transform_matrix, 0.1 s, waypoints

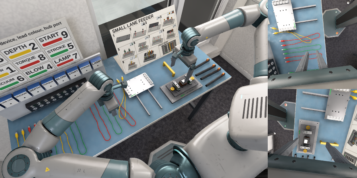R 485 -188 1009, -1 0 -100, 100 -1 -1, 124. L 450 273 1039, 0 -1 -100, -100 0 0, 32. Base. Camera 96 315 1775, 47 -23 -85, -50 -87 -4
right matrix: 0.010 1.000 -0.006 0.485 1.000 -0.010 0.002 -0.188 0.002 -0.006 -1.000 1.009; gripper: 0.124
left matrix: 0.004 -1.000 0.000 0.450 -1.000 -0.004 -0.007 0.273 0.007 0.000 -1.000 1.039; gripper: 0.032
base: 0.000 0.000 0.000

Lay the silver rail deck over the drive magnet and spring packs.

right matrix: 0.008 1.000 -0.005 0.530 1.000 -0.008 0.006 -0.106 0.006 -0.005 -1.000 0.994
left matrix: 0.005 -1.000 0.000 0.450 -1.000 -0.005 -0.001 0.279 0.001 0.000 -1.000 1.038; gripper: 0.033
base: 0.001 0.001 0.000
